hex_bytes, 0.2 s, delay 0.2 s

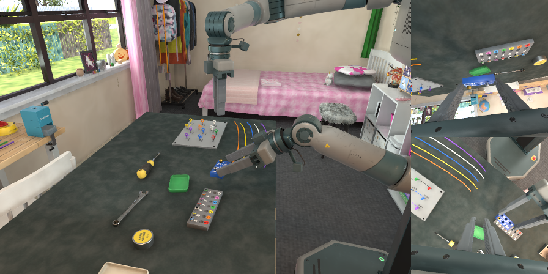R 42 303 858, 1 100 0, 26 0 -96, 21. L 58 435 731, -76 57 31, -37 0 -93, 79. Camera 552, -1 42 91, 100 1 0

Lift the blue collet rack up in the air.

7708A39198057FC7BCDEA7F17F08068008008007DF
